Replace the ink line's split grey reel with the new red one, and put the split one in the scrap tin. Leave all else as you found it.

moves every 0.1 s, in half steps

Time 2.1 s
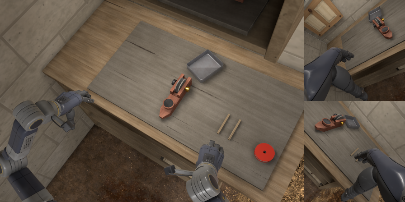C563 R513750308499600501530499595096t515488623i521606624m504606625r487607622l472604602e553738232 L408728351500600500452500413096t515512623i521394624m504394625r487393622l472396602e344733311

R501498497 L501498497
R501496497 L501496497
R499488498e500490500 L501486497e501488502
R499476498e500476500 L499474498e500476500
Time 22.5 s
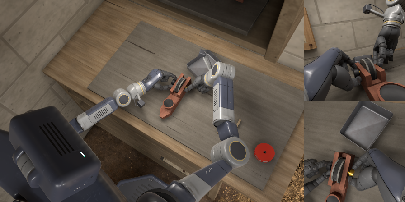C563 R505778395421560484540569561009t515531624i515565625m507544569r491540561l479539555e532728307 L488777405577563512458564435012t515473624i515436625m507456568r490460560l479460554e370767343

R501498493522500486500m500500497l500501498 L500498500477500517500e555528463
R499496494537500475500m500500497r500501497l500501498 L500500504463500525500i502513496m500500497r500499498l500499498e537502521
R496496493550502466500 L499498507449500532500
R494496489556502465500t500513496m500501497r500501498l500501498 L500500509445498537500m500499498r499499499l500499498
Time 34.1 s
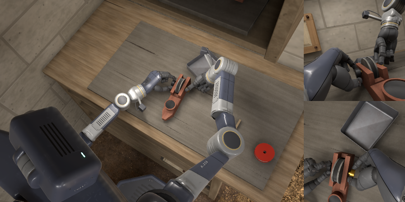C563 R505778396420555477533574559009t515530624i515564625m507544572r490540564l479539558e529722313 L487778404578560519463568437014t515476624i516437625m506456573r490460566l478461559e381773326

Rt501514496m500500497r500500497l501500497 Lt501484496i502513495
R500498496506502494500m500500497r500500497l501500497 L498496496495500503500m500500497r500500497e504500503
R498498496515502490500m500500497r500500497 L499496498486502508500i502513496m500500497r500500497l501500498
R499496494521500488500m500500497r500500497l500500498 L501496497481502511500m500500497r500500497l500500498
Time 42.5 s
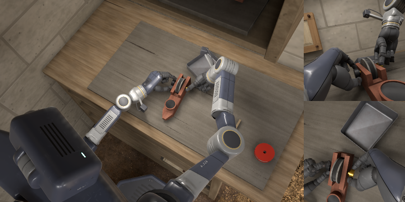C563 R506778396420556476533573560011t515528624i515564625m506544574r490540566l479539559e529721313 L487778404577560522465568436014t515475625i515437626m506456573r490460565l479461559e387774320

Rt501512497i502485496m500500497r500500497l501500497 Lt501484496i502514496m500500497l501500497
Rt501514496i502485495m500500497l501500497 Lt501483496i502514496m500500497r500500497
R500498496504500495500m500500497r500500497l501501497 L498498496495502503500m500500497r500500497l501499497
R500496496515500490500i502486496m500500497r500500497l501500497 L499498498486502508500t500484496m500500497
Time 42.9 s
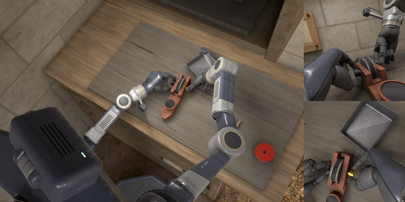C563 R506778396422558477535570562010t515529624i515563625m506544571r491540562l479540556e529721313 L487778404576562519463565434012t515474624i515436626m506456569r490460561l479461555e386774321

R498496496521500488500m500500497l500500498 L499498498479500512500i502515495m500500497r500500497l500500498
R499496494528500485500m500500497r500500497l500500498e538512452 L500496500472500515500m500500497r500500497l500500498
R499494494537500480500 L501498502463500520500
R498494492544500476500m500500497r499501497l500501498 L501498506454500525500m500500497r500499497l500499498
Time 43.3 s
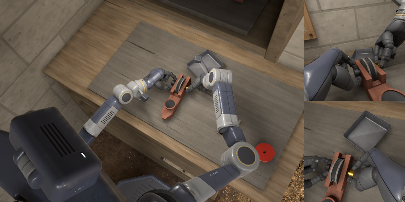C563 R506778396431572493543548576010t515529624i515563626m506544567r491540559l479540553e538724302 L487778404567574502455542421012t515473624i515436626m506456566r490460558l479460553e385773330

R495496491551502472500e537520427 L502498508447498529500
R494496489556502469500m500500497l500501498 L502498508444498531500
R496496489556500469500 L502500508444498531500m500499498r499499499l500499499
R494498489554498470500m500501498r500501499l500501499 L501500506445500533500
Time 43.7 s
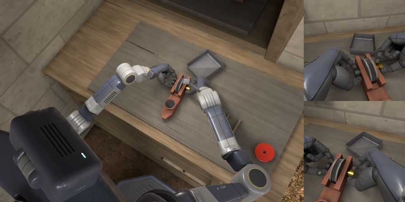C563 R505778395449582526549503587010t516529624i515563626m506544564r490541557l478541551e544730285 L488778405549582470452496412013t515473624i515436626m506455563r490458557l478459551e386765355

R494500489554500470500 L501502506445500533500
R494500489556500469500 L501504506444500531500r500498499l500499500
R494500489558500468500m500500499r500501499 L500504504444500531500
R495502491557502466500 L500504504444500531500
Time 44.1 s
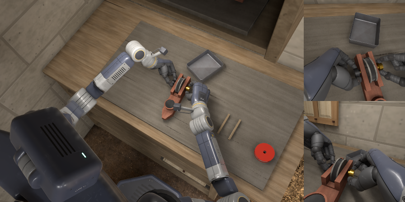C563 R505778394464575556545461581010t516529624i515563626m506545563r490542556l478542551e533753269 L488778406532573440457455422013t515473624i515436626m506455563r490457556l478458551e396752374

R496504493550502470500 L500504504451500527500
R498504492539500476500t501512497i502488496 L501502502460500522500t500488497i502513496
R499504494525500484500t501505499i501495499 L500502500475500513500t500495499i501506499
Rt500499500i500501500 L499500498489500506500t500501500i500499500
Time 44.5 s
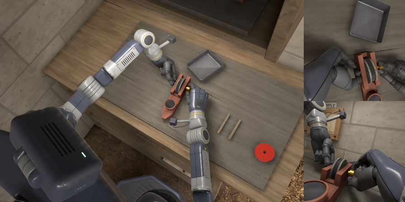C563 R505778394477560576536432564011t515528624i515563626m506545562r490542556l478542551e511768261 L488778406522556420467427440013t515474624i515436626m506455563r490457556l478458551e407742381

Rt500498500i500502500 Lt500502500i500498500
Rt500497500i500503500 Lt500503500i500498500
Rt500497500i500504500 L499500498503500501500t500504500i500497500
Rt500494500i500507500m500499504r500500503l500500502 Lt500506500i500492499m500502503r500502504l501502502
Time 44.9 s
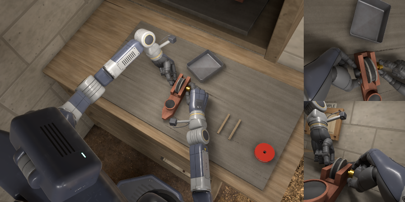C563 R505778394477560577536432564016t515525624i515566626m506545562r490542556l478542551e510769261 L488778406521556420468427440018t515477624i515432626m506455563r490457556l478458551e408741381

Rt500497500m500498507r500499504l500499503 Lt500503500i500493499m500501506r500501503l500501503
Rm500498508r500497504l501497504 Li500496500r500502507l501502506
Rm500500506r500499505l501498505 L497498499502500499500m500500506r500500504l500501504
R500496500487500509500m500501505l500500503 L496498497516500491500i500501500m500500506r500500504
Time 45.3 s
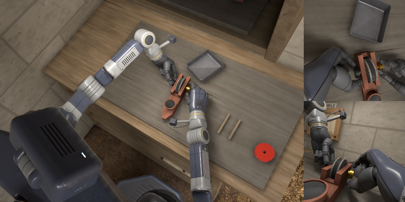C563 R505778394477561576536433565021t515522624i515572626m506543571r490540562l479539556e510769261 L488778406522558421467428439023t515480624i515426626m506456570r490459562l478460557e408741381

R501494502469500519500m500500502r500500504l500500503 L495496496533502482500r500500502l500500502
R504492503454500525500m500500502r500500502 L493494492545502473500r500500502e439550467
R504494503446500530500r500500502 L492494490552500469500m500500501
R504498503444500531500l501500501 L492494490553500468500r500501501l501500501
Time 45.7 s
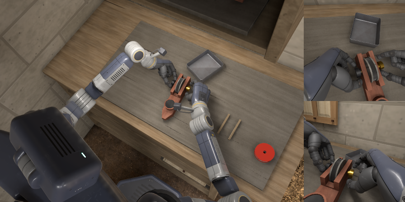C563 R505778394462577551547468583021t515522624i515572626m506543574r490541565l478539559e534752269 L487778406535576445455462419023t515480624i515427625m506456574r490459564l478460558e395752373

R505498504446500530500 L495494491553502468500r500501501
R506496506447500529500l500500501e549384576 L495496491552502469500
R507496508444500531500e509436570 L494498489555500467500r500501501l500501501
R502498508438500536500t500501500i500497500e483466578 L493498488560500465500t500498500i500501500
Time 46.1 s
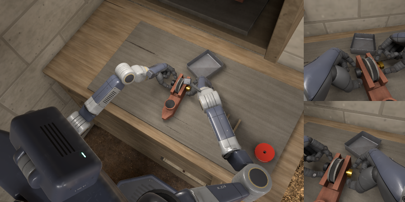C563 R506778395447582522550509586021t515522624i515572626m506543574r490541566l479539559e545729285 L487778406551582474451503413023t515480624i515427625m506456574r490460565l479461559e386766354

R497500506440498535500t500504500i500494500 L495498487560500465500t500495500i500505500
R498500505447498532500t500504500 L496502489553500468500t500495500
R500502504452500529500t500504500i500494500 L496504489548500471500t500495500i500505500e503518405
R499502503460500522500t500504500i500494500 L498502492540500478500t500496500i500505500
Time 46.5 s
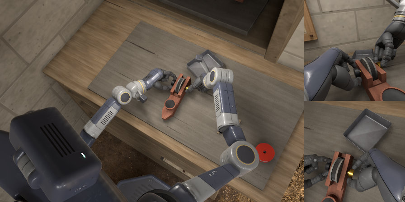C563 R506778395426566486539559571013t515526624i515566626m506543574r490541566l478539560e538724302 L487778404572569509458553426015t515474624i515432625m506456574r490460566l478461560e386774328

R499502503470500516500i500494499 L498502496530500484500t500496500i500505500
R500502500475500513500t500504500i500498499 L497504495525500487500t500501500i500505500
R499502498482500510500t500501500i501496499 L496502497519498489500t500498500i500501500
R498500496491502505500t500506499i501490498m500500499r500500499l501500499 L497500499511500494500t501492498i501507498m500500499r500499499l500499499
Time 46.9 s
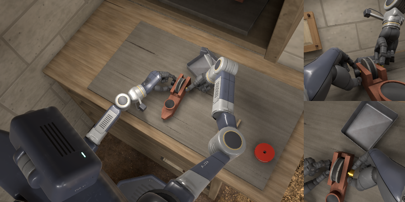C563 R505778395421556476533573560011t515528625i515565626m506543574r490541566l478539560e530721313 L487778404578560520465568435014t515475625i515435626m506456574r490460566l478461560e389774319

Rt501511497i502485496m500500497r500500497l501500497 Lt501486497i502511497m500500497r500500497l501500497e490500510
R498498496502500499500t501514496i502483495 L496498497501500502500t501483496i502513496l501499497
R499498498505500497500m500500497r500500497l501500497 L498498496496500505500t501484496m500500497r500500497
R498498496513500491500t501514496m500500497r500500497l501500497 L499498498488500507500i502514496m500500497r500500497l501499497
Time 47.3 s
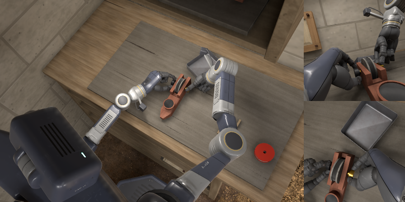C563 R505778396421558478535571562009t515529624i515562626m507544571r490540562l479539556e530721312 L487778404576562518463565434012t515473625i516435625m506456570r490460563l479460556e388774320

R497498495520500487500m500500497 L499496498481500511500m500500497r500500497
R499496494526500486500m500500497r500500497l500500498e537508455 L502496499474502514500m500500497r500500497l500500498
R499496494535500481500 L501498502463502520500m500500497r500500497l500500498e497494561
R496496493542500477500m500500497r500501497l500501498 L502496504456500524500
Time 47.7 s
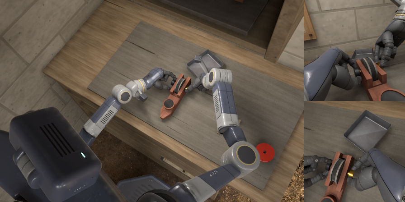C563 R505778395430571493543549576009t516528624i515562626m507544567r490540559l479539554e538723302 L487778404568574502455543422012t516472624i516435626m507456566r490460559l479460553e386773329

R497496490549500473500 L503496505452498529500m500500497r500499498l500499498
R497498490553500468500m500500497 L504498507447498532500
R494500489556502469500r499501498l500501499 L504500507444498531500
R494500489556500469500 L502500508444500531500m500499498r499499499l500499499
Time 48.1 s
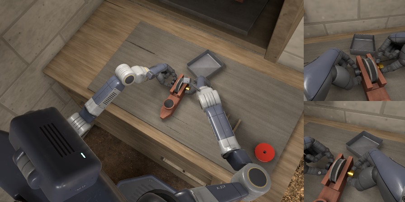C563 R505778395448582525549505587009t516528624i515562626m507544564r490542557l479541552e544730286 L487778405550582471451499413012t516472625i516435626m507456564r490459557l479459552e387766353

R492500490554500470500m500501498 L503502505445502533500
R492502490554500470500t500515495r500501499l500501499 L503504505445500533500
R494502489556500469500 L501504506445500533500r500499499
R497504490558502468500 L500504504445502533500
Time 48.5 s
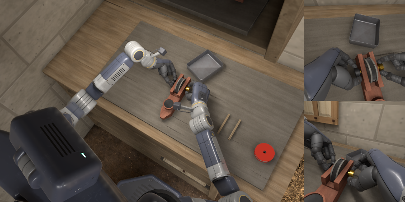C563 R504777394466574558544458579010t515528624i515562626m507545562r490543556l478542551e534751270 L487778406530572437457452424012t516472625i516435626m507455562r490458556l478458551e396753373

R500506491552502469500 L500504504449500528500
R502508492543502474500 L497504504458500523500
R501506493528500485500 L496502502474500514500
R500504496511500494500 L497500499489500506500
